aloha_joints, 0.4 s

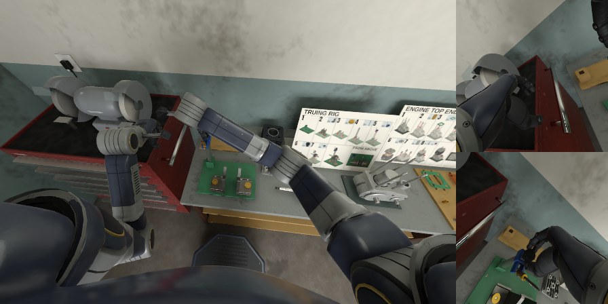R joints -19 63 -54 74 14 -100 65, 502 144 272, 0 0 -100, 100 0 0, 23, tips 15 28 124, 24 65 125, 6 65 125, -10 42 56, -22 42 51. L joints 59 17 -41 123 9 -85 5, 464 332 257, 21 8 -97, -94 -25 -23, 56, tips 15 -12 125, 24 -82 125, 7 -83 125, -10 -40 66, -22 -39 59. Torso joints 659. Base. Camera 105 10 729, 56 6 -82, 11 -99 0
[1.029, 0.305, -0.723, 2.143, 0.165, -1.484, 0.087, 0.58, 0.015, -0.012, 0.125, 0.024, -0.082, 0.125, 0.007, -0.083, 0.125, -0.010, -0.040, 0.066, -0.022, -0.039, 0.059, -0.331, 1.102, -0.939, 1.288, 0.252, -1.737, 1.142, 0.23, 0.015, 0.028, 0.124, 0.024, 0.065, 0.125, 0.006, 0.065, 0.125, -0.010, 0.042, 0.056, -0.022, 0.042, 0.051, 0.659, 0.000, 0.000, 0.000]

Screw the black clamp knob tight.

[1.030, 0.304, -0.723, 2.143, 0.165, -1.483, 0.086, 0.58, 0.015, -0.011, 0.125, 0.024, -0.083, 0.125, 0.007, -0.083, 0.125, -0.010, -0.040, 0.066, -0.021, -0.039, 0.059, -0.311, 1.095, -0.941, 1.307, 0.270, -1.710, 1.090, 0.25, 0.015, 0.026, 0.124, 0.024, 0.067, 0.125, 0.006, 0.067, 0.125, -0.010, 0.043, 0.056, -0.022, 0.041, 0.051, 0.660, 0.000, 0.000, 0.000]
